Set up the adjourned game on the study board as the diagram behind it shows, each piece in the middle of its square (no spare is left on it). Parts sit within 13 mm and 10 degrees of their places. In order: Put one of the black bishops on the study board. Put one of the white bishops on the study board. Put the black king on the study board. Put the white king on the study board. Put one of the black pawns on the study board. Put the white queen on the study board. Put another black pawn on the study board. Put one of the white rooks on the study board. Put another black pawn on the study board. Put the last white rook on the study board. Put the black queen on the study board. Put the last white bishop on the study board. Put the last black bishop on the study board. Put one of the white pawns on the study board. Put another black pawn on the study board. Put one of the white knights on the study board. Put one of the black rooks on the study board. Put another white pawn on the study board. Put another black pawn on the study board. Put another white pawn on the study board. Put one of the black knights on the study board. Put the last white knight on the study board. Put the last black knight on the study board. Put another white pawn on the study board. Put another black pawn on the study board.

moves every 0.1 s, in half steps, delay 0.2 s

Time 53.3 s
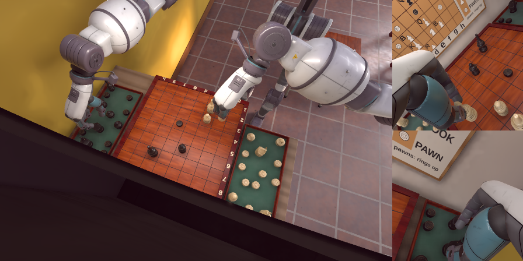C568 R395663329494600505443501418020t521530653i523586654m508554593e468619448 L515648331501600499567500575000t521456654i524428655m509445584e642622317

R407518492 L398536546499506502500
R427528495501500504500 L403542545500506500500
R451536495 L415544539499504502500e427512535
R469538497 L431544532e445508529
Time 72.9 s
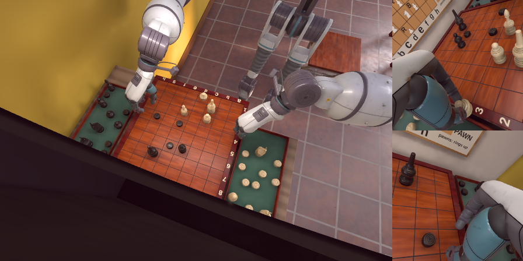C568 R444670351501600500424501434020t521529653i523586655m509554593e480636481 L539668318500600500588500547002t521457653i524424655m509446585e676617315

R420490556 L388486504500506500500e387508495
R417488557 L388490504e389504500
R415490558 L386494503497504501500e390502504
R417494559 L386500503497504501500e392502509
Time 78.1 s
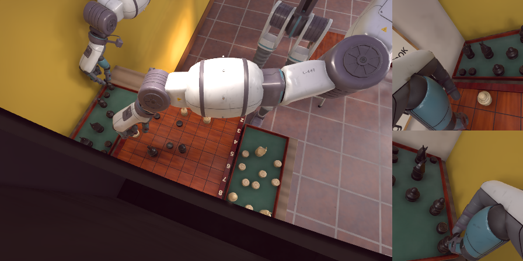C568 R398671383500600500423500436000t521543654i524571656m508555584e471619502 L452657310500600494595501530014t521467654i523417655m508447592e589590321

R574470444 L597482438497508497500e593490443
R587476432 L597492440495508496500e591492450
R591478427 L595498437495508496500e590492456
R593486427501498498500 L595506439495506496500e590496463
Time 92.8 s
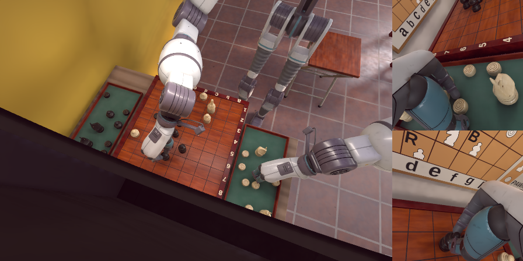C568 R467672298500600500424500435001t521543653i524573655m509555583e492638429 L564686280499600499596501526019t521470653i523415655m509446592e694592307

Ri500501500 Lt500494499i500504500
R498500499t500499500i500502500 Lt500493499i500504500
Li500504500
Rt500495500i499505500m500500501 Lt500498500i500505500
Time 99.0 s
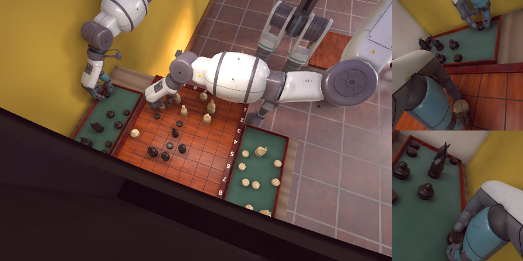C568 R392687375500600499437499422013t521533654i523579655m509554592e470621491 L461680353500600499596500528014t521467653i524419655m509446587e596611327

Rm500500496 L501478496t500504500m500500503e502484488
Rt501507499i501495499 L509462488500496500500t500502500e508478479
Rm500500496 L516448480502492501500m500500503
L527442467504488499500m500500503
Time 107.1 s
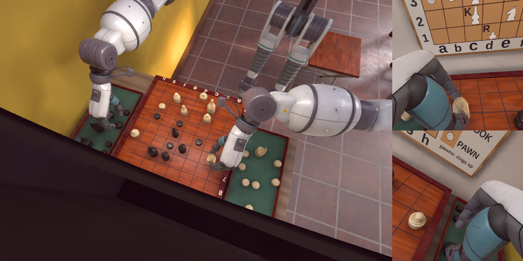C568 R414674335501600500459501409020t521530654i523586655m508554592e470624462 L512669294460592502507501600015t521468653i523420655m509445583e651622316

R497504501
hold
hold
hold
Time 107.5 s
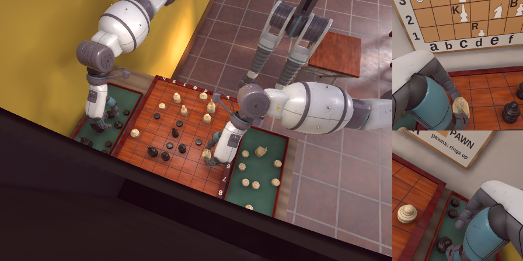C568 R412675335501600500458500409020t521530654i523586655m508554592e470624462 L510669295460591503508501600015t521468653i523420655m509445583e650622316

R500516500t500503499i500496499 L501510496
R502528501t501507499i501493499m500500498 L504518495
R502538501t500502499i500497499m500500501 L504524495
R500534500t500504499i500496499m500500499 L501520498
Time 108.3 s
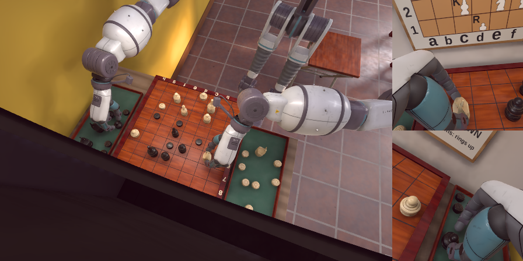C568 R412683336501600500458500409012t522535653i523581654m508554592e472626462 L511674294460591503508500600015t521468653i523420655m509445583e650624317

hold
hold
R500500500500502500500t500502501i500495500 L500500500498502499500t500497499i500504499
Rt500504501i501494500 Lt501500500i500501500
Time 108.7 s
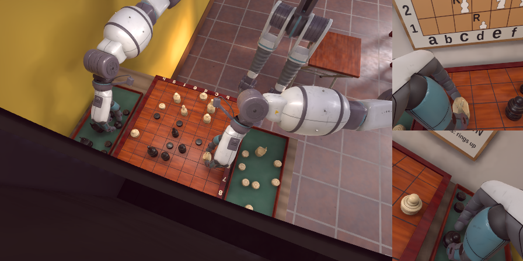C568 R412683336500600500458500409014t522534653i523583655m508554593e472626461 L511674294459591503508501600015t521468653i523420655m509445583e651624317

R500500500500502500500t500504500i501493499 L500500500500502500500t500501500i500499500
Rt500506500i501493500
Rt499506500 L500500500t500501500i500499500
Rt500505500i500496500 Lt500501500i500499500
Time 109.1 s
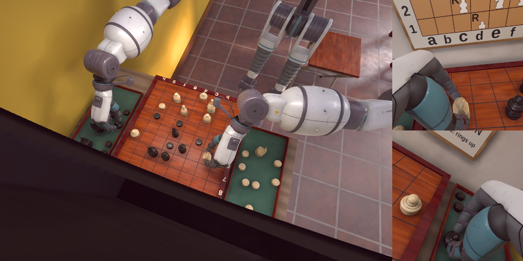C568 R412683336500600500457500410006t522538653i524575655m508554593e472627461 L511674294460591503509501600017t522469654i523418655m509445583e651624317

Rt500502499m500500499 Lt500505500i499494500m500500501
Rt501504498i501496498m500500496 Lt500507500i499491499m500501504
L500494500t500507500i499491499m500501506
R500500500t501507498i501493498m501500496 L500486500t500503500m500501506
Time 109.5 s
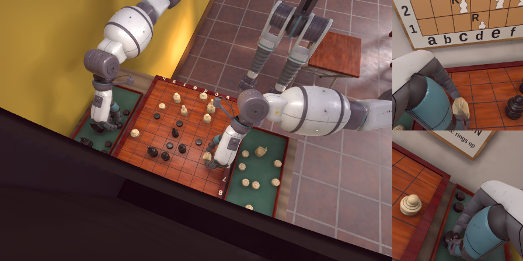C568 R412683336500600500457500410004t521540653i524573655m508554592e472627462 L511674294460591503509501600024t521473654i522413655m509445584e651624317

R500490500m501500496 L503476499i500498500m500500505
R503478499 L509474499t500499500m500500504e507484488
R510460491500504500500t501506499m500500496 L520472499499502497500
R524448481500506500500 L529472498499504496500
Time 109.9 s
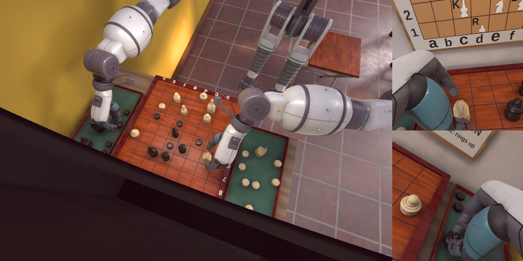C568 R413680335500600500457500410003t521540653i524572655m509554587e471626462 L512670294460591503509501600029t521476654i522408655m509446592e652623316

R547440466502512501500e497494486 L539474497499504491500
R566436454502518501500m500501498 L550478497499506491500
R578436443500522500500 L561482497500506489500
R581436442500522500500 L570484494498508487500
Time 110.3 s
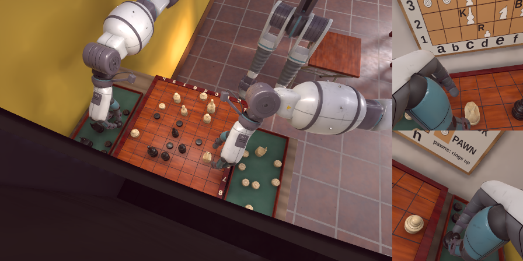C568 R422669328500600500448500414003t521540653i524572655m509555584e471625459 L520665294465593503513502599028t521475654i522408655m509446593e657618313

R584438439500522500500 L576486496498508487500e561466486
R583442441503524499500 L580490495497508484500e564464487
R584450439503524499500 L585494495497510484500e565466490
R581458440500524500500 L585498495497510484500e566470494
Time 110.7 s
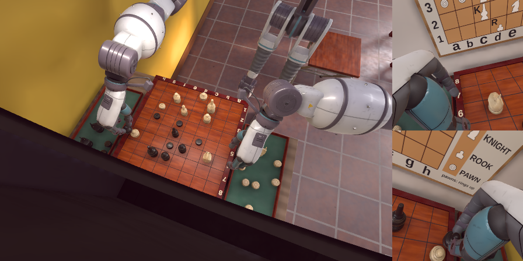C568 R439656316501600500435500424003t521540653i524572655m509555583e475628448 L536662293474597503518502598028t521475654i522408655m509446593e669613311

R583474441500522500500 L585502495497508484500e567470497
R582480438500522500500 L582500496497508486500e564468500
R581496440502522501500 L582504496497510486500
R583510441502524501500 L582512496497510484500
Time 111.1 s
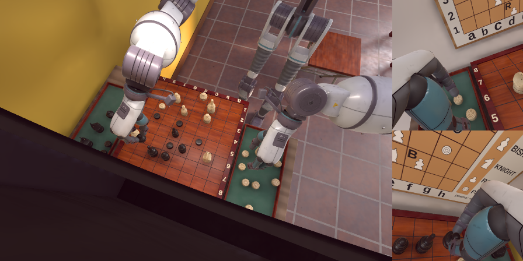C568 R453651306501600499425500434003t521540653i524572655m509555583e482630434 L552662292483599501524503597028t521475654i522408655m509446593e683607310

R583522441502524501500 L580516495497508484500
R582530438502524501500 L574520495497508486500
R581538440502522501500e559510432 L565526496498506489500
R583542441499522502500e563508433 L556532499497506490500e542484509
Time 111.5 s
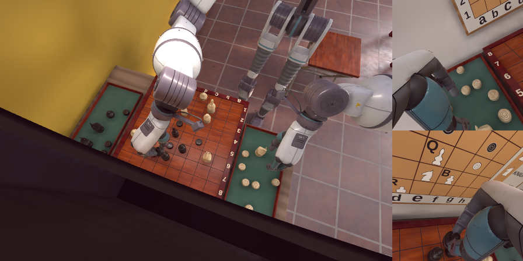C568 R472656292501600500414501449003t521540653i524572655m509555583e493633419 L570666291494600499531502595028t521475654i522408655m509446593e696602312

R581546442499522502500e566506435 L545536499498504493500
R583546441500524500500e573504433 L535538498498504495500
R581544442500522500500e573498433 L522540497499502496500
R575542447499520502500e570496438 L515540499
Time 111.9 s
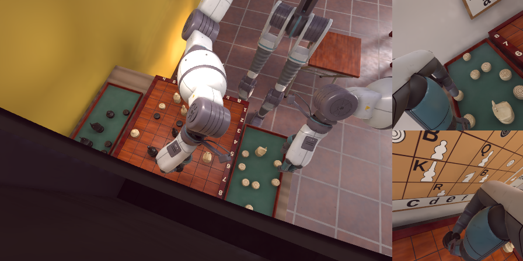C568 R488665281501600500407501464003t521540653i524572655m509555583e506634405 L579673291499600498534502594028t521475654i522408655m509446593e703600314

R556534459499516502500 L506532500
R537530475500510500500 L502526501
R517518489 L499516502
R505504498500502500500
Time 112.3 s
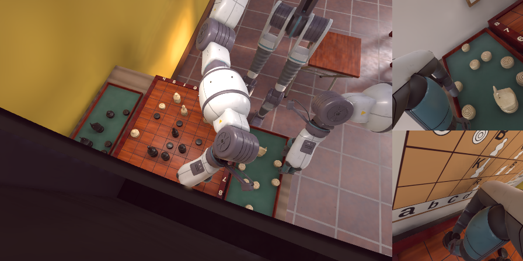C568 R498671273501600500404501473003t521540653i524572655m509555583e518633395 L580679291500600498534502594028t521475654i522408655m509446593e703602315

hold
hold
hold
R498510499 L498512499t500496500i500504500
R498520499 L498524499t500494500i500505500
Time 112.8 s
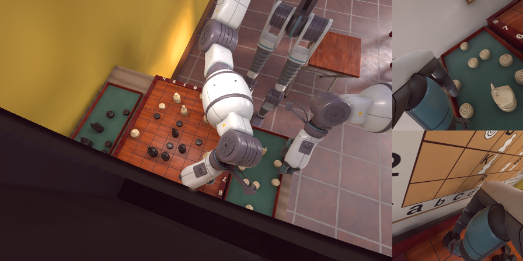C568 R499672273501600500403501474003t521540653i524572655m509555583e519633394 L580680291499600498534502594028t521475654i522408655m509446593e703603316

R500526500 L500532500t500495500i500505500
R501522498 L500528500t500497499m500500499
R501514498 L500522500t500499500m499500500
R500510500 L499516502i500501500
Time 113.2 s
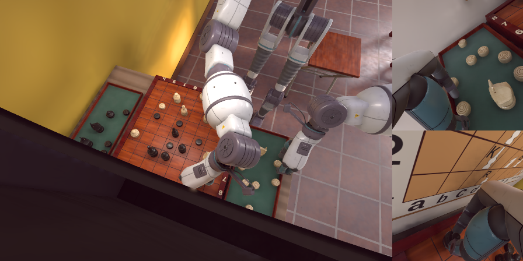C568 R499675273501600501403501474003t521540653i524572655m509555583e520634395 L580684291500600498534502594021t522470653i522413655m509446593e702605317

hold
R500502500 Lm500500501
Lt500501500
hold
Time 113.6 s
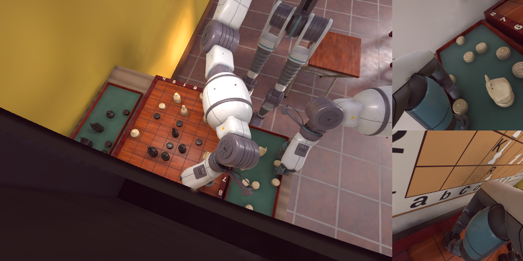C568 R499677273501600500403501474003t521540653i524572655m509555583e520634395 L580686291499600498534502594019t521469653i522414655m508446592e702606317

hold
R500500500
Rt501505499i500496499 Lt500499500i500502500
R500500500500498500500t500502500i500499500 L501506498498502499500t500496500i500505500
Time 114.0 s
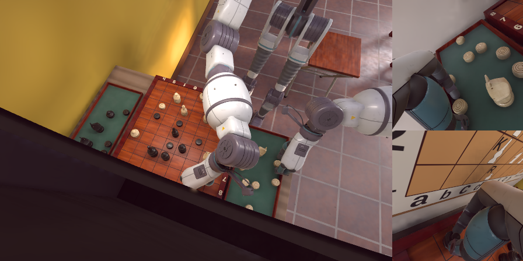C568 R499677273501600500403501474003t521540653i524572655m509555583e520634395 L580686291499600498534502594019t521469653i522414655m508446593e702606317

R498500499500496500500t500499500i500501500 L501506498498504499500
Li501506500
Rt500499500i500501500 Lt500495500i501505500
Rt500499500i500501500 Lt500495500i501505500
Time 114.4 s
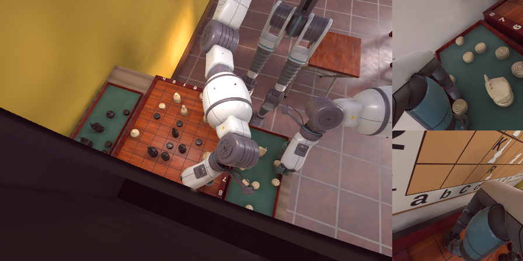C568 R499677273501600500404501472005t521539654i524574655m509555583e520634396 L580686291500600498535502594016t521468653i523419655m508446593e702605317

R501498498t500497500i499503500 Li500506500
R501486498t501493499i499509499m500500503 Lt500498500i500501500
R498472499t501491500i499511500 Lt500495499i500504499m500500498
R492458504500498500500t500493500 Lm500500496
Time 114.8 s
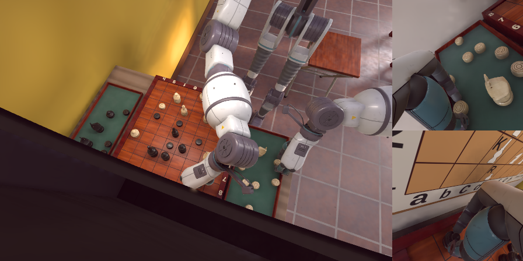C568 R499677273501600500404501472008t521537653i524575655m509555583e520634395 L580686291500600498535502594013t521468654i523422655m508446593e702605317

R485454512500496500500t500497500i499505500m500500503 Lt501493499i501505499
R472456524500492500500e461498526 Lm500500496
R460458539500486500500m500500503 L501504498
R444462554500482500500m499500503 L501496498t500493499m500500497
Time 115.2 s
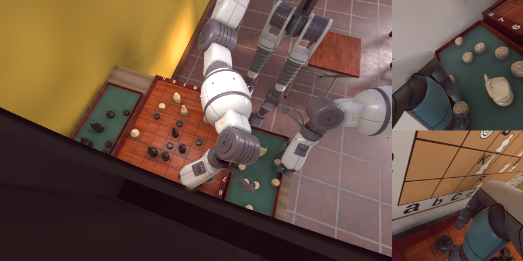C568 R496667275500600500405500469020t522530653i523586655m509555587e515634397 L580686291499600498535502594013t522468654i524423655m508446589e702605317

R432464564500478500500 L500484500
R423466570500476500500m500500503 L498464499e503482492
R424468574500474500500 L495446502e500476487
R424476574501474498500m500500502e425496588 L485436512e492480486
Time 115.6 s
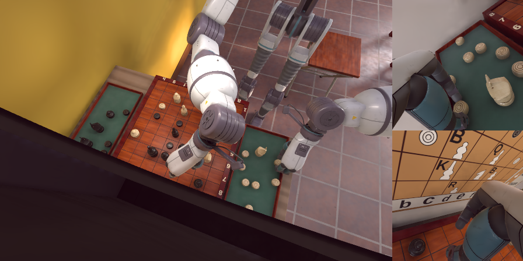C568 R484660287500600500410499456020t522530653i522586655m508555590e502636411 L580683291499600498535502594012t521467654i524423655m508446586e703604316

R423482576503474499500 L473436522e480490484
R422486574501474498500 L455438530e462498482
R422494574500474500500m500500501 L441444540501502498500e446506480
R422506574500476500500 L428458552503504499500e428518480
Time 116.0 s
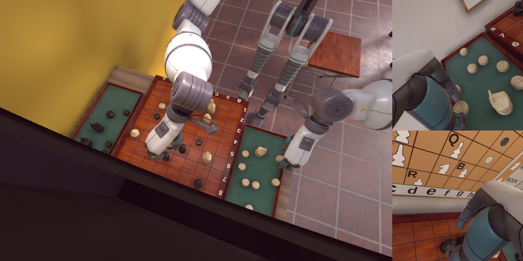C568 R470656301499600500419500442020t522530653i522586655m508555592e488634429 L576671293499600497535503594012t521467654i524423655m508446586e699601313

R421514576501474498500 L422470557e417526482
R423524576501474498500 L419486558501504498500e410532489
R422530574498474499500 L417496557e408534494
R424538574498476499500 L417506557500504500500e407534498
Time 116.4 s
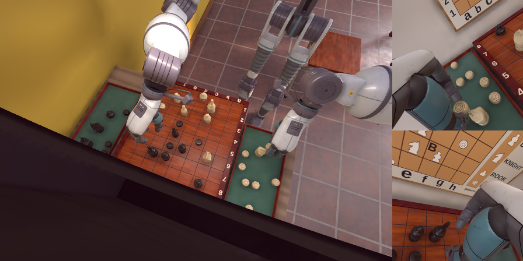C568 R453658318499600500432500427020t522530653i522586655m509555593e478632448 L560664305500600498537502593012t521467654i524423655m508446586e684606310

R423546576501476498500 L419516560e408536502
R424548574501474498500 L419520560500504500500e408536507
R423544572498474499500 L417522557e408534513
R424548574498476499500 L422528557500504500500e410534518
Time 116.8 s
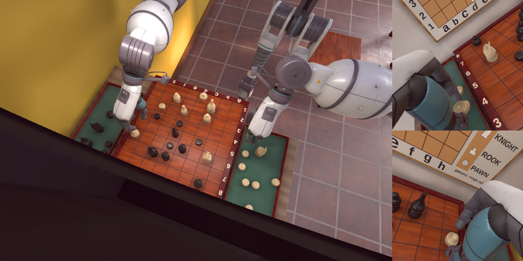C568 R440665331500600500444500417020t522530653i522586655m509555593e472627466 L545665316500600499539501592012t521467654i524423655m508446586e665613310

R427550571498476499500 L424530555e416532520
R437544560498480499500 L434526546500502500500
R449540547498484499500 L448526538500502500500
R466534534500490500500 L465522526
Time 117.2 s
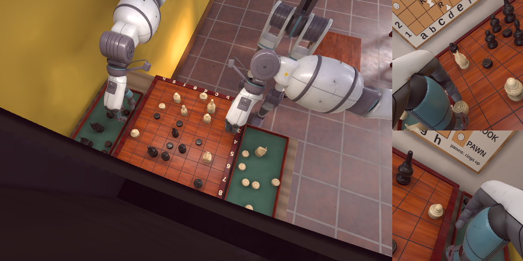C568 R423675346500600499461499408020t522530653i522586655m509555593e469622479 L528671328500600499541501591012t521467654i524423655m508446586e648619314

R480526520500494500500 L479518516
R492514510500496500500 L491510507
hold
R500502500 L500500500
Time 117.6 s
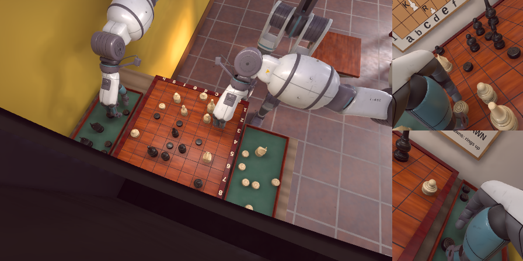C568 R418680351500600499466499406020t522530653i522586655m509555593e469621482 L523675331500600499542501591012t521467654i524423655m508446586e642622317

hold
hold
hold
R500512500 L499510497
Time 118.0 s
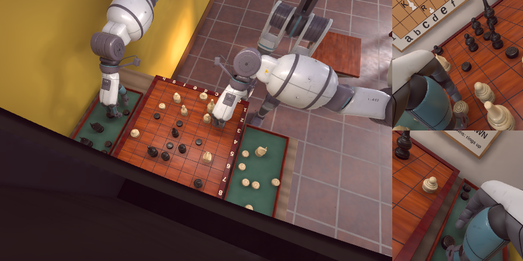C568 R418680351500600499467499406020t522530653i522586655m509555593e469621482 L522675332500600499542501591012t521467654i524423655m508446586e642622317

R500524500 L498520493
R500534500 L498526495e502502501
R500530500 L497520497
R500522500 L498514499
R502516501 L502512501
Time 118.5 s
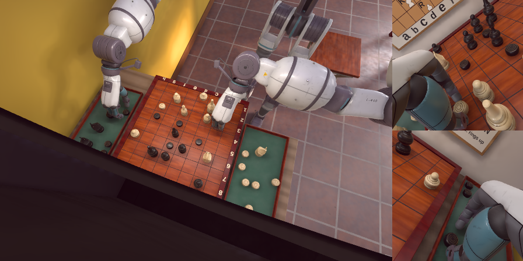C568 R418685351500600499467499406020t522530653i522586655m509555593e470623481 L522679331500600499542501591012t521467654i524423655m508446586e642623317

R500506500
L500502500
hold
hold
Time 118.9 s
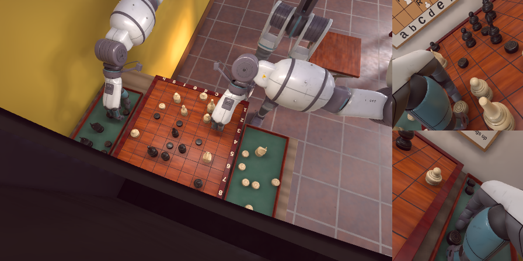C568 R418687351500600499467499406020t522530653i522586655m509555593e470624480 L522680331500600499542501591012t521467654i524423655m508446586e643623318

hold
R500504500500502500500t500503500i500497500m500500498 L498500499500498500500t500497499i500502499
R500504500500504500500m500499496 Lt500501500i500501500
Li500499500
Rt500503500i500497500m500500496 Lt500501500
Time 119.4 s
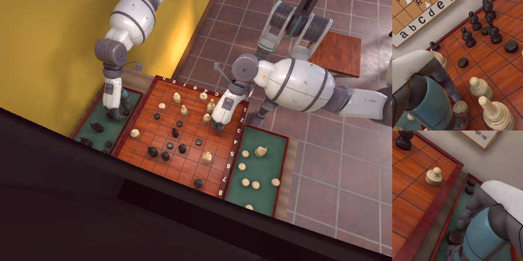C568 R418687351500600499465499406018t521531653i522585655m509554591e470624480 L522680331500600499541501591013t521467654i524422655m508446586e642623318

Rt500503499i500497499m500500497 Lt500501500i500499500
Rt500504499m500501497 Li500498500
Ri500498500 Lt500504500i499494500
Rt500503500i500499500 L500498500t500505499i498490499m500500503
